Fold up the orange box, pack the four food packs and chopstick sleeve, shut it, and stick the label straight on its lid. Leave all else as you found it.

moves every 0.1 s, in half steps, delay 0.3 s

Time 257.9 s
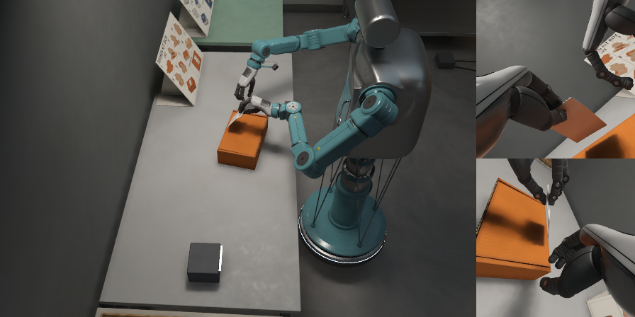C550 R500834625497600496429495430028t515525624i521568625m504569625e579798679 L497825592428567519564574482000t515460624i521449625m504447625e558810505

hold
hold
hold
L504520498506494499500
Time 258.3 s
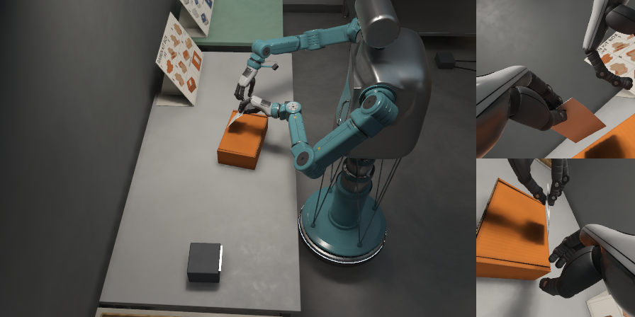C550 R501834625497600496429495430030t515525624i521569625m504570625e579798680 L497825592428567519565574482000t515460624i521450625m505447625e558810505

L508540495511490498500
L515546495508490498500
L520542494504494498500e518516505
L523540494e516512498
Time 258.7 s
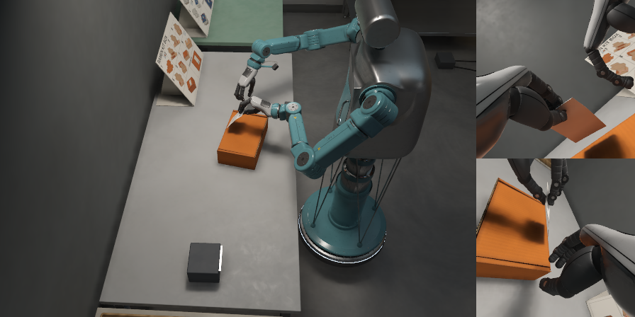C550 R500834625497600496429495430030t515525624i521569625m504570625e579798680 L498827592428567519565574484000t515460624i521450625m505447625e559811505

R499502494 L522538492e515512495
R490504472 L522536495e517512496
R479508444 L519530496e514510497
R473510420 L518526495
